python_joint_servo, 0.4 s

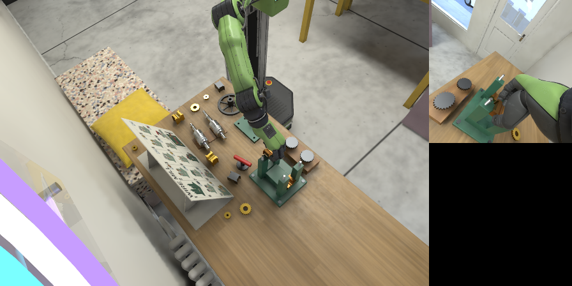R joints -53 135 58 33 132, 614 -520 177, -1 -2 -100, 100 5 -1, 26, tips 15 26 124, 22 67 125, 4 66 125, -13 66 121. Torso joints 666. Base. Camera 922 -895 1071, -45 23 -86, 62 78 -11
arm.servo_j([-0.926, 2.352, 1.007, 0.582, 2.302])
arm.gripper.move(0.026)
arm.move_thumb(0.015, 0.026, 0.124)
arm.move_index(0.022, 0.067, 0.125)
arm.move_middle(0.004, 0.066, 0.125)
arm.move_ring(-0.013, 0.066, 0.121)
torso.move(0.666)
base.move(0.000, 0.000, 0.000)

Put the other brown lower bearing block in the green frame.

arm.servo_j([-0.924, 2.353, 1.009, 0.580, 2.302])
arm.gripper.move(0.011)
arm.move_thumb(0.016, 0.047, 0.118)
arm.move_index(0.021, 0.055, 0.122)
arm.move_middle(0.005, 0.062, 0.123)
arm.move_ring(-0.013, 0.062, 0.120)
torso.move(0.660)
